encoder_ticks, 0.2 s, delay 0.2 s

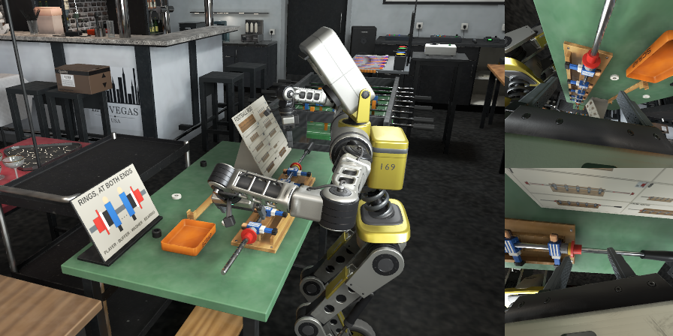R joints 125 89 -110 129 -76 107 32, 277 -352 145, -11 -1 -99, 16 -99 -1, 66. L joints 109 85 -105 105 132 -87 -80, 348 309 151, -11 -63 -77, 99 -16 0, 110. Torso joints 347. Base. Camera 125 1403 740, 16 -91 -38, -98 -17 0
3474,3059,800,3512,1188,3263,2418,66,3290,3020,858,3242,3550,1062,1140,110,347,0,0,2048

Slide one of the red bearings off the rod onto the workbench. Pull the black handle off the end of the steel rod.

3408,3206,892,3382,1177,3364,2643,66,3290,3019,858,3242,3550,1062,1141,110,347,0,0,2048
